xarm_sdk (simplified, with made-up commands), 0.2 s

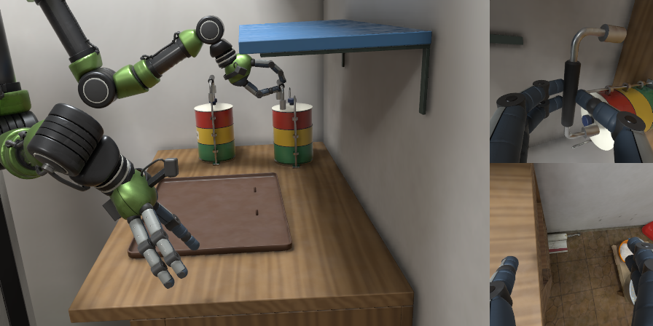R 390 -537 120, 53 -30 -79, -22 -95 21, 126, tips 0 -75 146, 12 74 147, -12 74 147. L 696 115 256, 90 -15 -40, -40 7 -91, 10, tips 0 12 144, 12 -15 146, -12 -15 147. Base. Camera 393 -1177 467, 14 94 -31, 98 -17 -5
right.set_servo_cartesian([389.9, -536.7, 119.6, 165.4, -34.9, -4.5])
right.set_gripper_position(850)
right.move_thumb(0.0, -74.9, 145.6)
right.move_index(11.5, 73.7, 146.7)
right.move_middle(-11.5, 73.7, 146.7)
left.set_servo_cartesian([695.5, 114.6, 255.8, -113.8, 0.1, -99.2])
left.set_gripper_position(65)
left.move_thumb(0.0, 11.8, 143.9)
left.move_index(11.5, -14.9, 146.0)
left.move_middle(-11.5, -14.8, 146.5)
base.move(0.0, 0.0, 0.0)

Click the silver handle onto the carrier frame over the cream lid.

right.set_servo_cartesian([389.7, -536.8, 119.5, 165.3, -34.9, -4.5])
right.move_index(11.5, 73.6, 146.8)
right.move_middle(-11.5, 73.6, 146.8)
left.set_servo_cartesian([729.7, 167.6, 277.2, -112.9, 0.0, -98.7])
left.set_gripper_position(0)
left.move_thumb(0.0, -22.2, 120.9)
left.move_index(11.5, 17.1, 128.1)
left.move_middle(-11.5, 18.2, 127.5)
